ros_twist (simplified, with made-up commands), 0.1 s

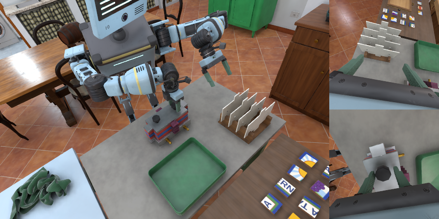R 472 117 140, 0 0 -100, 98 22 0, 52. L 504 362 232, 63 16 -76, 25 -97 1, 110. Base. Camera 1068 -92 810, -66 17 -73, 39 91 -14

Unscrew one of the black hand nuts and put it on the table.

right_twist: {linear: {x: -0.005, y: 0.000, z: 0.000}, angular: {x: 0.01, y: -0.01, z: -2.08}}
right_gripper: {position: 0.052}
left_twist: {linear: {x: 0.000, y: 0.000, z: 0.000}, angular: {x: 0.00, y: 0.00, z: 0.00}}
left_gripper: {position: 0.110}
cmd_vel: {linear: {x: 0.000, y: 0.000}, angular: {z: 0.00}}
